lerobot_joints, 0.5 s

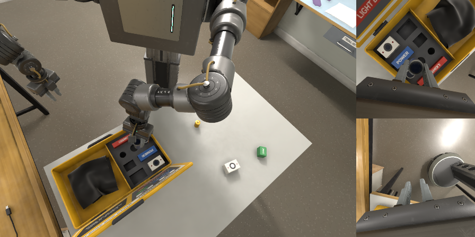R joints 95 71 -123 132 -67 -17 71, 319 -421 149, 0 0 -100, -97 25 0, 24. L joints 89 -1 -114 103 -66 -23 0, 469 1 138, 28 -7 -96, -23 -97 1, 35. Torso joints 845. Camera 720 153 875, -48 0 -88, -15 98 9
{"right_j1.pos": 95.3, "right_j2.pos": 71.4, "right_j3.pos": -123.4, "right_j4.pos": 131.8, "right_j5.pos": -66.7, "right_j6.pos": -17.1, "right_j7.pos": 71.1, "right_grip.pos": 22, "left_j1.pos": 88.9, "left_j2.pos": -0.8, "left_j3.pos": -114.5, "left_j4.pos": 103.4, "left_j5.pos": -65.9, "left_j6.pos": -23.2, "left_j7.pos": -0.3, "left_grip.pos": 32, "t1.pos": 845.4}

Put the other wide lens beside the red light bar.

{"right_j1.pos": 95.3, "right_j2.pos": 71.5, "right_j3.pos": -123.4, "right_j4.pos": 131.8, "right_j5.pos": -66.7, "right_j6.pos": -17.1, "right_j7.pos": 70.9, "right_grip.pos": 22, "left_j1.pos": 82.6, "left_j2.pos": -5.9, "left_j3.pos": -117.2, "left_j4.pos": 93.8, "left_j5.pos": -62.2, "left_j6.pos": -25.6, "left_j7.pos": -6.5, "left_grip.pos": 0, "t1.pos": 845.6}
